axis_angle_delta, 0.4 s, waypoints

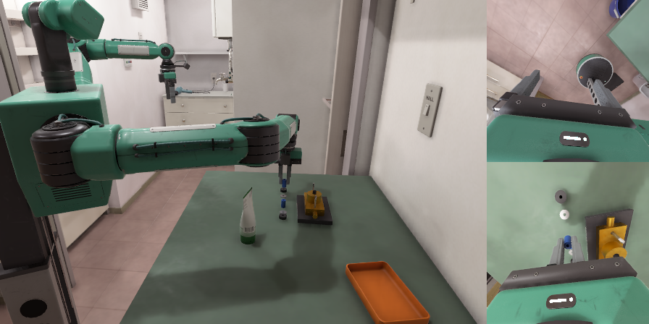R 705 -63 1089, 0 -1 -100, 86 -51 0, 15. L 419 525 1319, 0 0 -100, 0 -100 0, 110. Base. Camera 189 -931 1546, 35 86 -36, 92 -38 -1

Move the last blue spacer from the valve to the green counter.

right position: 0.0 0.0 -5.7; rotation: -0.26 -0.81 0.53 0.1; gripper: 1.0
left position: 0.0 0.0 0.0; rotation: 0.70 -0.71 -0.06 0.1
base: 0.0 0.0 0.0
